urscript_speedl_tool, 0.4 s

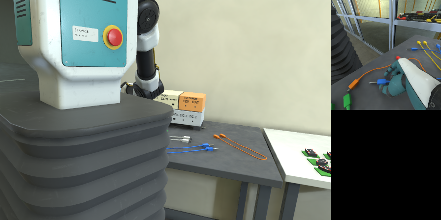R -212 365 1038, 15 79 -60, -97 0 -24, 16, tips 15 25 125, 15 69 126, 6 44 74, -10 40 66, -22 39 59. Base. Camera 395, 1 23 97, 100 -6 0

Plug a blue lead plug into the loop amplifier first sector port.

speedl(in_tool([-0.017, 0.000, 0.029, 0.00, 0.00, 0.00]), a=5)
rq_move(212)
set_thumb([0.000, 0.000, 0.000])
set_index([0.000, 0.000, 0.000])
set_middle([0.000, 0.000, 0.000])
set_ring([0.000, 0.000, 0.000])
set_little([0.000, 0.000, 0.000])
set_base([0.000, 0.000, 0.000])
